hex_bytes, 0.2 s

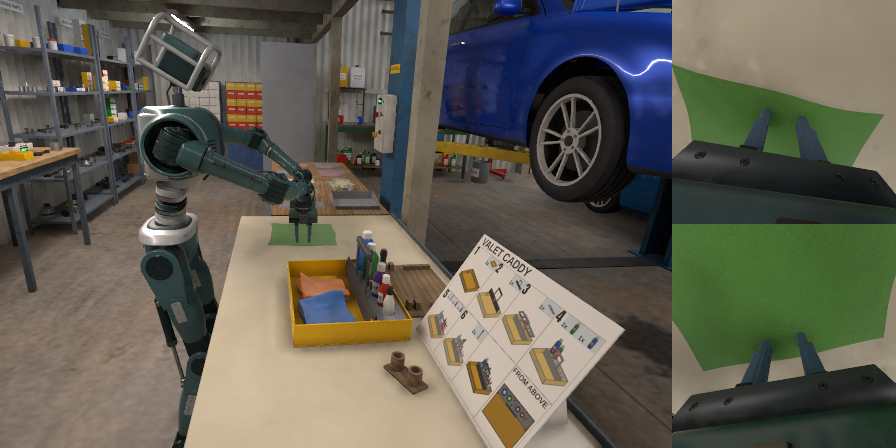R -110 570 1522, 1 100 -1, 99 -1 10, 36. L -130 570 1730, -1 100 0, 99 1 10, 36. Base. Camera 588, 1 31 95, 100 -4 0

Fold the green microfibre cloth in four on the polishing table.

803803808800800800AC3801801809800800800AB9800800800
